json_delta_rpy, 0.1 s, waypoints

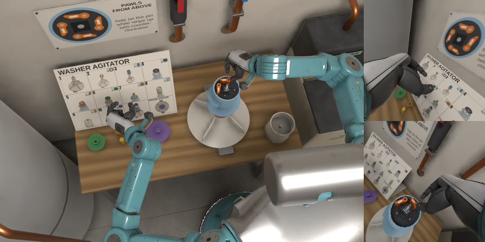R 507 -114 361, 2 21 -98, 100 -8 0, 6, tips 15 32 124, 16 62 126, 7 44 70. L 610 238 321, 66 -48 -57, -58 -81 0, 18, tips 15 -24 124, 15 -70 126, 6 -43 74. Base. Camera 109 316 1541, 27 -17 -95, -52 -86 0

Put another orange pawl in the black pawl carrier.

{"right": {"position": {"x": 9.2, "y": -10.2, "z": 11.3}, "rotation": {"roll": 0.0, "pitch": 0.0, "yaw": 0.1}, "grip": 0.07, "thumb": {"thumb_x": 0.0, "thumb_y": -1.2, "thumb_z": 0.0}, "index": {"index_x": -0.1, "index_y": -0.1, "index_z": 0.1}, "middle": {"middle_x": 0.0, "middle_y": -0.1, "middle_z": 3.1}}, "left": {"position": {"x": -0.3, "y": -0.5, "z": 0.2}, "rotation": {"roll": 0.3, "pitch": 0.5, "yaw": -0.8}, "grip": 0.19, "thumb": {"thumb_x": -0.7, "thumb_y": 0.7, "thumb_z": 0.0}, "index": {"index_x": -0.1, "index_y": 0.4, "index_z": 0.0}, "middle": {"middle_x": -0.2, "middle_y": -0.3, "middle_z": -0.3}}, "base": {"forward": 0.0, "left": -0.4, "turn_left": 0.0}}
